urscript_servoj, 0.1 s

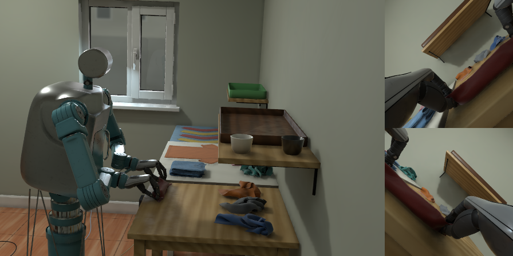R joints 39 30 -96 123 -55 -95 91, 405 -67 24, 67 2 -74, 74 2 67, 0, tips 15 39 125, 22 49 125, 5 48 125. L joints 19 44 -74 129 -61 -76 89, 410 144 26, 67 -1 -74, -74 1 -67, 0, tips 14 -37 125, 21 -49 125, 5 -49 125. Torso joints 224. Base. Camera 613 -1930 710, -4 98 -21, 100 4 4
servoj([0.6752, 0.5185, -1.6793, 2.1389, -0.9617, -1.6519, 1.5809]) # right
rq_move(255) # right
set_thumb([0.015, 0.039, 0.125]) # right
set_index([0.022, 0.049, 0.125]) # right
set_middle([0.005, 0.048, 0.125]) # right
servoj([0.3377, 0.7691, -1.2900, 2.2500, -1.0582, -1.3274, 1.5598]) # left
rq_move(255) # left
set_thumb([0.014, -0.037, 0.125]) # left
set_index([0.021, -0.049, 0.125]) # left
set_middle([0.005, -0.049, 0.125]) # left
set_torso([0.224])
set_base([0.000, 0.000, 0.0000])

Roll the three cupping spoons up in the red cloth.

set_thumb([0.018, 0.069, 0.111]) # right
set_index([0.019, 0.031, 0.116]) # right
set_middle([0.005, 0.040, 0.121]) # right
set_thumb([0.018, -0.067, 0.112]) # left
set_index([0.019, -0.031, 0.116]) # left
set_middle([0.005, -0.041, 0.121]) # left
